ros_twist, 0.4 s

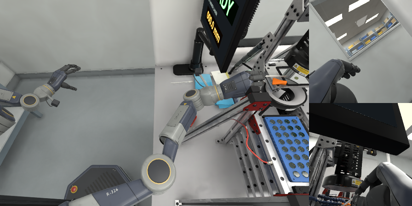R 838 -320 251, 88 -45 -16, -4 -40 92, 0, tips 16 39 125, 16 54 126, 6 44 66, -10 42 59, -22 41 53. L 398 379 88, 67 23 -71, -67 -24 -71, 96, tips 15 12 123, 21 -106 124, 4 -106 125, -13 -107 122, -28 -104 102. Camera 339 -355 666, 34 45 -83, 72 -69 -8

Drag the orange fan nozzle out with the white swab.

right_twist: {linear: {x: 0.000, y: -0.002, z: -0.009}, angular: {x: -0.10, y: 0.06, z: 0.02}}
right_gripper: {position: 0.000}
right_thumb: {thumb_x: 0.000, thumb_y: 0.000, thumb_z: 0.000}
right_index: {index_x: 0.000, index_y: 0.000, index_z: 0.000}
right_middle: {middle_x: 0.000, middle_y: 0.000, middle_z: 0.000}
right_ring: {ring_x: 0.000, ring_y: 0.000, ring_z: 0.000}
right_little: {little_x: 0.000, little_y: 0.000, little_z: 0.000}
left_twist: {linear: {x: 0.000, y: 0.000, z: 0.000}, angular: {x: 0.00, y: 0.00, z: 0.00}}
left_gripper: {position: 0.096}
left_thumb: {thumb_x: 0.000, thumb_y: 0.000, thumb_z: 0.000}
left_index: {index_x: 0.000, index_y: 0.000, index_z: 0.000}
left_middle: {middle_x: 0.000, middle_y: 0.000, middle_z: 0.000}
left_ring: {ring_x: 0.000, ring_y: 0.000, ring_z: 0.000}
left_little: {little_x: 0.000, little_y: 0.000, little_z: 0.000}
